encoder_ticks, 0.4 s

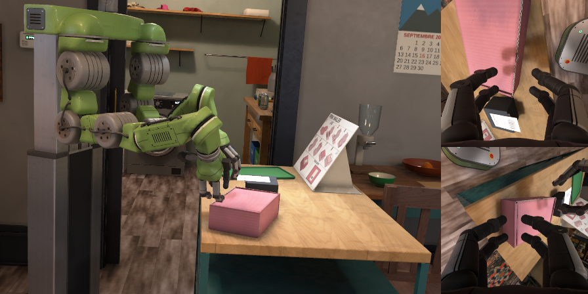R joints 17 -8 91 24 107 -156 -28, 503 -172 986, -4 62 -78, -4 78 62, 23, tips 18 -20 146, 18 19 146, -18 20 146, -18 -20 146. L joints -33 -30 84 72 43 -143 87, 448 24 975, 32 5 -94, -94 -7 -33, 57, tips 18 36 147, 18 -37 147, -18 -37 147, -18 36 146. Torso joints 695. Base. Camera 976 -1470 1364, -34 92 -18, 93 35 6
2239,1960,3081,2317,3265,279,1725,23,18,-20,146,18,19,146,-18,20,146,-18,-20,146,1672,1702,3003,2867,2533,421,3043,57,18,36,147,18,-37,147,-18,-37,147,-18,36,146,695,0,0,2048

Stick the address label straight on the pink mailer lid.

2014,2140,2990,2343,2962,303,1859,29,18,-22,146,18,23,146,-18,23,146,-18,-23,147,1653,1489,2804,3284,2212,661,2918,57,18,37,147,18,-37,147,-18,-37,147,-18,36,147,695,0,0,2048
